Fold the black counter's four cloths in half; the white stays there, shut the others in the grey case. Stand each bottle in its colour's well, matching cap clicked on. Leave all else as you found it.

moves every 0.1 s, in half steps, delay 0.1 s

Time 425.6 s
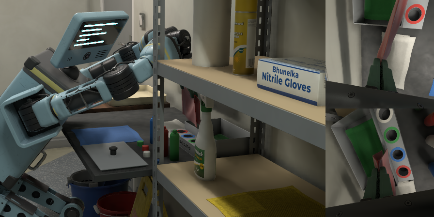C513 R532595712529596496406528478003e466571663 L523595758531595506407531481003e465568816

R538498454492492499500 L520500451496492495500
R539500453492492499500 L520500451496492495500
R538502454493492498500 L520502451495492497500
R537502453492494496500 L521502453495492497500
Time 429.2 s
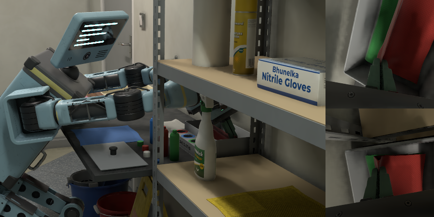C513 R567630697548588493419541458003e472592666 L550630741547588501418544462003e472588796

R521520507504498489500 L521520507496498495500
R518518506504498492500e500504500 L518518506498500497500
R515516503502498493500e501504502 L515516506
R514514504501498494500 L513514507500500497500
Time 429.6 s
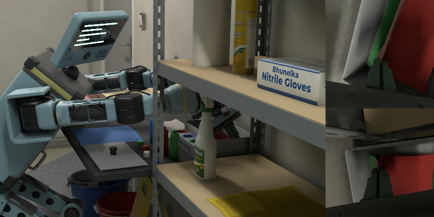C513 R571634698553585496423547457003e472594667 L554634742549587500420545461003e472591797

R512514503501500494500 L512514506499498496500
R511512504502500493500 L511512504
L505506503
hold
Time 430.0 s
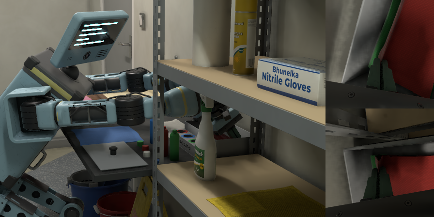C513 R573636699556583497424550458003e473596667 L556636743550586500421546460003e472593796

hold
R502500499
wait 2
R500500500500498500510 L501500502500500500510
R500500500500498500506 L501500502500500500506
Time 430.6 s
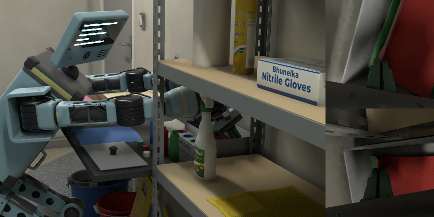C513 R573636699556583497425550457004e473596667 L556636743550586499421546460004e472593797

R500500500500500500504 L500500500500500500505
L499500498
hold
hold
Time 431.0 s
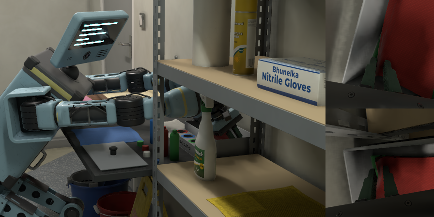C513 R573636699556583497425550457015e473596667 L556636743550586500421546460015e472593797

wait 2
R501500502
R504500502 L503500500
R507500502500500497500 L507500502
R508498504 L510498503500500497500
R510498503500498497500 L510496503
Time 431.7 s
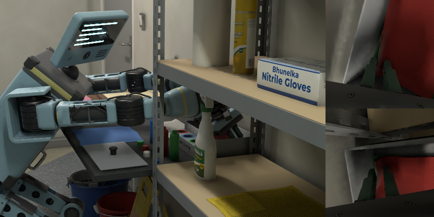C513 R574636699557582497425551457015e473596668 L557636743551586500421546460015e472593796

R508496504502498496500 L508496504
R506494501 L505494503
R502486499 L501484502
R496474498500500500503 L497474500502498499503
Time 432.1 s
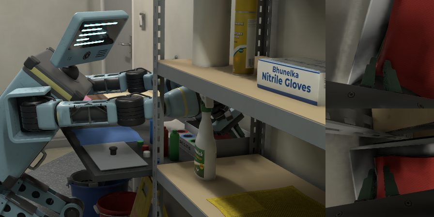C513 R575635699559581499426552457015e473596669 L558635744551586500421547460015e472592795

R490462497500500503500 L492464496
R488456494498502504503 L488458494500500500504
R481460495496502508500 L479458493498502504500
R473462491496504514503 L473462491496502508503
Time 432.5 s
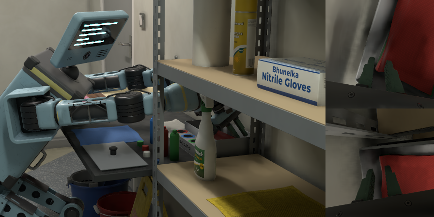C513 R573627699557582497425550457021e472591668 L556627743552586500422547460021e471588795

R464464487494504515500 L466462486496502508500
R460462486494504515503 L460462486496502508504
R458462482494504515500 L458462482496502508500
R456460484494504515506 L458462482497502510505
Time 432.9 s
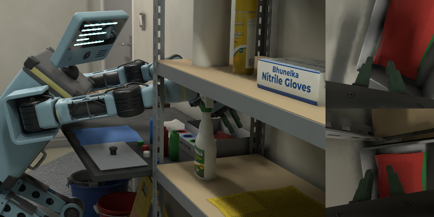C513 R565619696547588492419540457027e471586667 L549619740546588497418542460028e471583797

R459462484494504515500e491468495 L459462484496502511500e498488497
R463462486496504514505e490468497 L460462486494502512505e493474498
R463462486497504512500 L464464487496502514500
R463460486496504511505 L464458487496504514505
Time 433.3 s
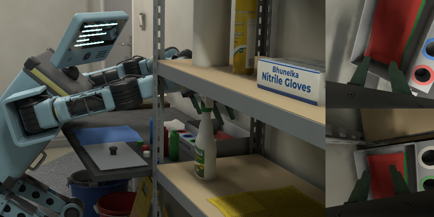C513 R557610693538592488414530459038e469579666 L540611737539592494415533460038e469577797

R463464486496504511500 L462462484496504514500
R468464489496502511500 L467464488494502512500
R479478493 L481478492
hold
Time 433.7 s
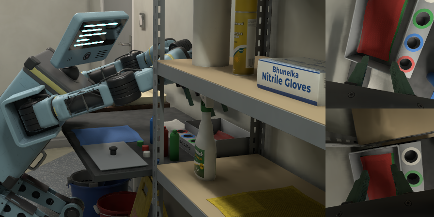C513 R550602690531594485411523460043e468575665 L533603734530595490411524461043e467574795

hold
hold
R481500521502504503500 L486500521502506503500
R462500538505510503500 L475500543505510503500
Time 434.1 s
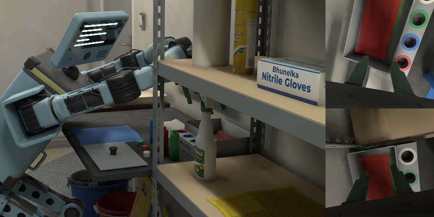C513 R549602690530594485411522460043e468575664 L532603734530595490411524461043e468574797

R452498549507512505500 L471500554505510503500
R453498547507512505500e496494495 L470500552507510505500
R455500546507510505500e495490497 L470500549505512506500
R453502547508510504500 L470500549505512506500
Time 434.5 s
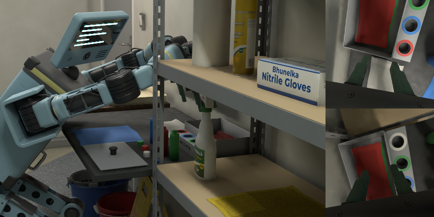C513 R539602700526596487407521469043e467574663 L526603745526596492407523470043e468574811

R453502547508512504500 L470502552507510505500
R453500547508512507500 L472500551507510505500
R453500547508510507500 L472500551507510505500
R453500547507510505500 L472500551505510503500
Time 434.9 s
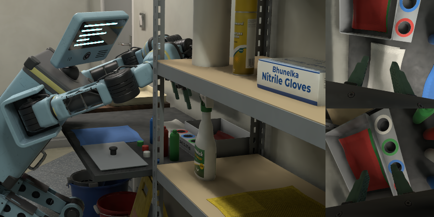C513 R529602711522597490404519478043e467574663 L520603756522597494405520478043e467574822

R453500547507510505500 L469500551504512505500
R455500549508510504500 L469500551505512506500
R453502547508512504500 L472500551507510505500
R453500547507512505500e499494511 L472500551507510505500
